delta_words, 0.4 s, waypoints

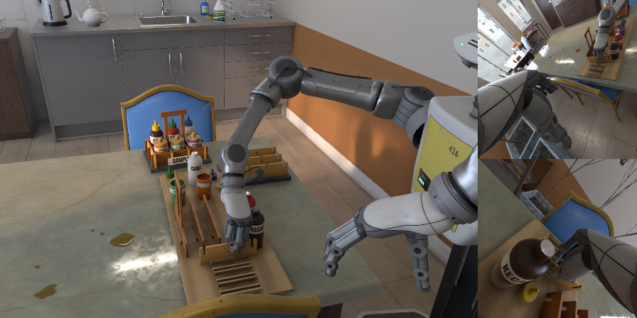R 0 704 846, -18 98 -13, 28 -7 -96, 3, tips 17 39 135, 26 59 136, 7 59 136, -11 43 71. L 205 413 447, 0 100 0, 94 0 -34, 104, tips 9 10 133, 25 -112 135, 7 -113 135, -11 -113 131. Base. Camera 763, 1 47 88, 100 -1 0

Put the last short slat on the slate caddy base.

R up 2 near 1 close 3t508553465i494475485m497474483r500500497 L right 0 B500500500
